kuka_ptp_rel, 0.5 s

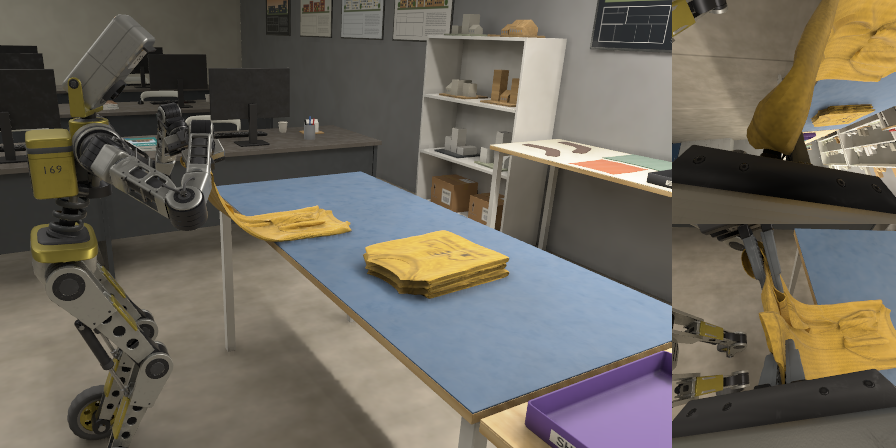R joints 55 58 -37 137 -84 75 -25, 335 -99 235, 19 66 -73, 97 1 26, 7. L joints 47 16 -31 135 -113 104 167, 334 -1 235, 21 -66 -72, 96 1 27, 7. Torso joints 380. Base. Camera -85 -1730 646, 45 83 -32, 89 -46 3

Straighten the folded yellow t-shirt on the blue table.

R: PTP_REL {A1 0.03, A2 0.19, A3 0.17, A4 0.42, A5 0.07, A6 -0.06, A7 0.26}
R: GRIP(6.7)
L: PTP_REL {A1 0.09, A2 -0.05, A3 -0.03, A4 0.40, A5 0.01, A6 0.17, A7 0.36}
L: GRIP(6.0)
SET_base({forward -4.3, left 0.0, turn_left 0.00})
